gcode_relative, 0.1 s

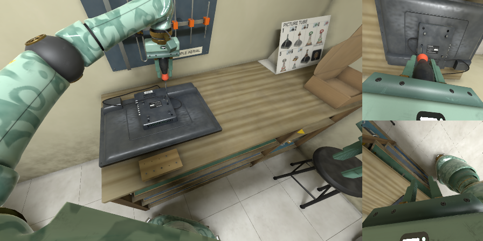R 355 -328 968, -1 1 -100, -100 0 1, 30. L 628 172 958, -4 1 -100, -40 92 3, 35. Base. Head 11 53. Camera 183 15 1263, 59 12 -80, 20 -98 0

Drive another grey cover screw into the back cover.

T2 G91 G1 X0.0 Y0.1 Z0.0 A0.1 B0.0 C12.7 S0.0
